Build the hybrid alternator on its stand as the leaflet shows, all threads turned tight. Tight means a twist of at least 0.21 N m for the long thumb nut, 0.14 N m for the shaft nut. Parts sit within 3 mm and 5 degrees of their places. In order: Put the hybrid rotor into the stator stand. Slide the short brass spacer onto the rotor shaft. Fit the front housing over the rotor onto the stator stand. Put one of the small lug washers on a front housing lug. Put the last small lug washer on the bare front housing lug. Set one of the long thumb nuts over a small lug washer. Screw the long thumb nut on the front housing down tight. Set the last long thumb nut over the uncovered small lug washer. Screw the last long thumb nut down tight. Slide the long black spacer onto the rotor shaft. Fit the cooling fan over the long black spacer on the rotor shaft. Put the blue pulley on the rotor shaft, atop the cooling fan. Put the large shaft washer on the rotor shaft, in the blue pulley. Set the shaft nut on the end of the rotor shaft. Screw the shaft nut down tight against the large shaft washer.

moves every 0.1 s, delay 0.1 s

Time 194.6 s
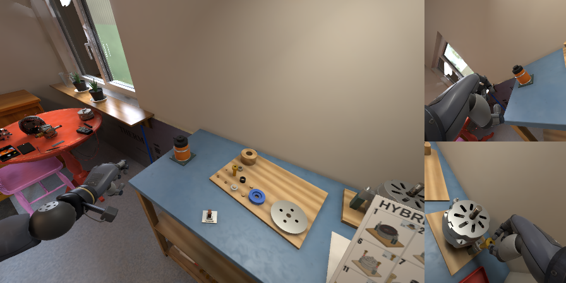C537 R673607319500600501507499600002t515534623i516559625m506543570r490541563l478539557e635567226 L424611341506582557492557418015t517475606i517432608m506456574r490460566l478461560e362569239

Rt501507498i502490497m500500497r500501498
Rt501508498r500501498l501501498
Rt501509497i502488496m500501498r500500498
R499504499t501510497m500501498r500500498l500501498
R499508499t501511496i502486495r500500498
R500512499t501512496i502485495m500500498
R500515499t502513495i503484494r500501498l500500499
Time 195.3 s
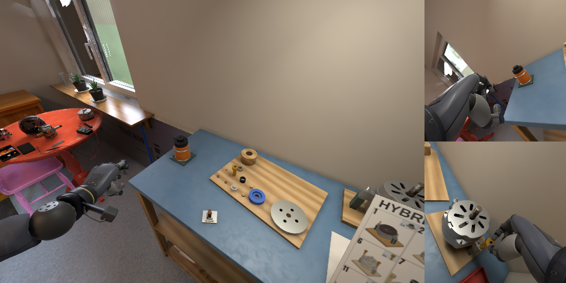C537 R673607319500600502507498600002t515535623i516559625m506544567r490541559l478541554e636568226 L425611341506582557492557418015t517475606i517432608m506456574r490460566l478461560e362569239

R500517499498512501500t502514495i503483493m500500498
R500517499498528501500t502516495i503482493l500501499e498499487
R501517499498537501500t504517494i503482492m500500498r499501499e498498488 L502500502
R501517499498540502500t505518494i503481492l501501499e499497494
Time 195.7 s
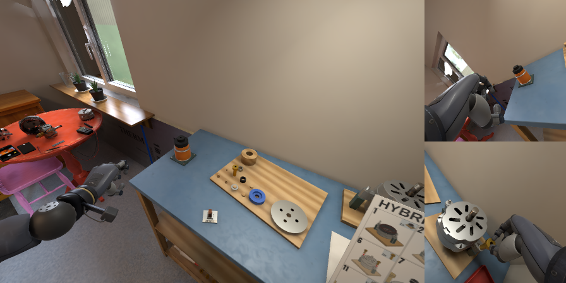C537 R673607320501600502527498596003t512534623i516558625m506545565r490542558l478541553e636567224 L425611341506582557492557418015t517475606i517432608m506456574r490460566l478461560e363569240

R501517498498541502500e501495502
R501517498498541502500e502496508
R501516498498540502500
R501516499498540502500 L503500502
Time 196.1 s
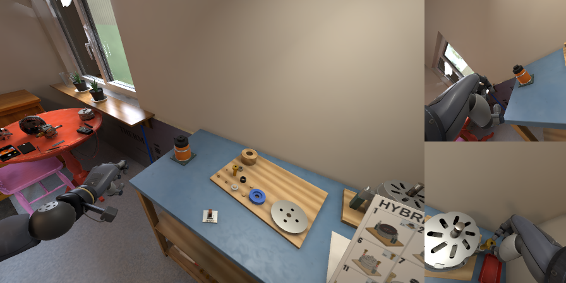C537 R673607320501600503577498564002t511534623i516559625m506544564r489543557l479542552e636565225 L425611341506582557492557418015t517475606i517432608m506456574r490460566l478461560e363569240

R501516499497541502500
R500516499497541502500m500501499r500500499l500500499
R500516499498541502500
R500516498498541503500
